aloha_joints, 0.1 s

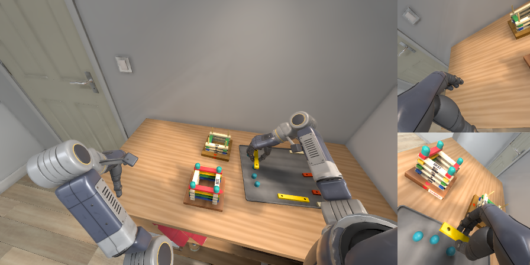R joints 63 57 -50 70 78 -96 -67, 493 -385 99, -1 0 -100, 48 87 -1, 13, tips 15 32 124, 23 59 125, 6 59 125, -10 42 56, -22 42 51. L joints -39 45 36 120 -25 -116 -23, 456 143 204, 0 0 -100, -99 12 0, 96, tips 15 12 123, 21 -106 124, 4 -106 125, -13 -107 122, -28 -104 102. Torso joints 534. Base. Camera 116 -23 626, 75 -19 -64, -24 -97 0
[-0.685, 0.786, 0.632, 2.086, -0.439, -2.016, -0.407, 1.00, 0.015, 0.012, 0.123, 0.021, -0.106, 0.124, 0.004, -0.106, 0.125, -0.013, -0.107, 0.122, -0.028, -0.104, 0.102, 1.107, 0.992, -0.876, 1.222, 1.363, -1.680, -1.169, 0.13, 0.015, 0.032, 0.124, 0.023, 0.059, 0.125, 0.006, 0.059, 0.125, -0.010, 0.042, 0.056, -0.022, 0.042, 0.051, 0.534, 0.000, 0.000, 0.000]

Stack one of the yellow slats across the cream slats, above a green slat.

[-0.685, 0.787, 0.631, 2.087, -0.440, -2.019, -0.407, 1.00, 0.015, 0.012, 0.123, 0.021, -0.106, 0.124, 0.004, -0.106, 0.125, -0.013, -0.107, 0.122, -0.028, -0.104, 0.102, 0.977, 1.079, -0.856, 1.120, 1.384, -1.631, -1.117, 0.00, 0.017, 0.051, 0.117, 0.022, 0.048, 0.122, 0.005, 0.050, 0.121, -0.011, 0.042, 0.056, -0.022, 0.042, 0.051, 0.534, 0.000, 0.000, 0.000]
